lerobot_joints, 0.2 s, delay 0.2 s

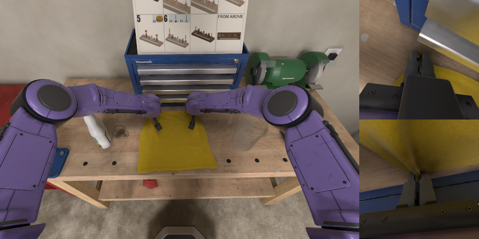R joints 99 2 38 65 -90 -41 95, 688 -76 901, 58 -3 -82, 6 100 0, 10. L joints 102 9 36 74 -93 -48 113, 670 150 901, 54 18 -82, 31 -95 0, 10. Torso joints 832. Base. Head 0 52. Camera 123 0 1541, 62 0 -79, 0 -100 0
{"right_j1.pos": 99.0, "right_j2.pos": 2.5, "right_j3.pos": 37.9, "right_j4.pos": 65.1, "right_j5.pos": -90.3, "right_j6.pos": -40.6, "right_j7.pos": 94.9, "right_grip.pos": 11, "left_j1.pos": 102.4, "left_j2.pos": 9.2, "left_j3.pos": 36.1, "left_j4.pos": 73.8, "left_j5.pos": -93.0, "left_j6.pos": -48.2, "left_j7.pos": 112.5, "left_grip.pos": 11, "t1.pos": 831.8, "forward.pos": 0.0, "left.pos": 0.0, "turn_left.pos": 0.0, "pan.pos": 0.0, "tilt.pos": 52.0}

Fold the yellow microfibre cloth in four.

{"right_j1.pos": 97.9, "right_j2.pos": 1.7, "right_j3.pos": 38.5, "right_j4.pos": 63.1, "right_j5.pos": -88.5, "right_j6.pos": -41.1, "right_j7.pos": 93.0, "right_grip.pos": 8, "left_j1.pos": 101.5, "left_j2.pos": 8.3, "left_j3.pos": 36.3, "left_j4.pos": 72.4, "left_j5.pos": -92.4, "left_j6.pos": -48.3, "left_j7.pos": 112.1, "left_grip.pos": 7, "t1.pos": 831.4, "forward.pos": 0.0, "left.pos": 0.0, "turn_left.pos": 0.0, "pan.pos": -0.1, "tilt.pos": 52.0}
